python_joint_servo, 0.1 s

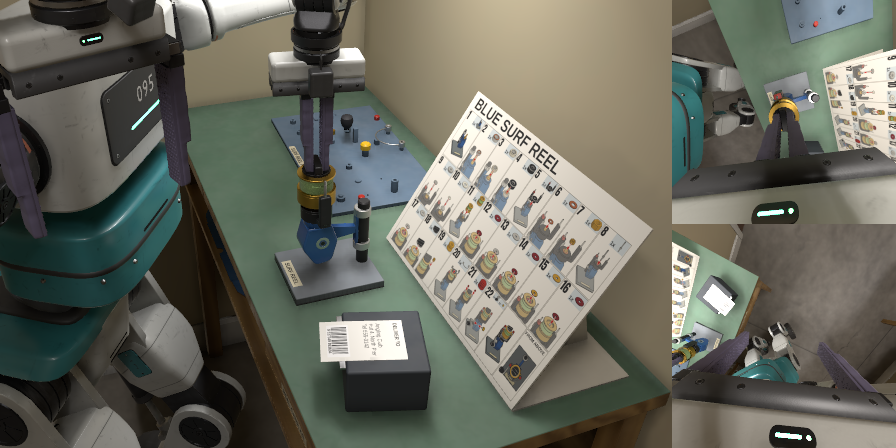R joints 164 61 -110 116 143 -115 100, 243 -279 405, 0 0 -100, -63 -78 0, 128. L joints 96 41 -73 124 106 -105 -162, 335 145 218, 0 0 -100, 92 39 0, 12. Torso joints 318. Base. Camera 552 -786 757, -16 81 -56, 98 20 1
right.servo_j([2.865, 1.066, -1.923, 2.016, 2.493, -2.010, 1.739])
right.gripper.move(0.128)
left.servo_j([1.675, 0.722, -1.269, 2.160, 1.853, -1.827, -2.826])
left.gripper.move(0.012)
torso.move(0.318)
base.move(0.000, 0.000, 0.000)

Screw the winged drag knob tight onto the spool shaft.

left.servo_j([1.675, 0.720, -1.269, 2.160, 1.853, -1.829, -2.828])
left.gripper.move(0.050)
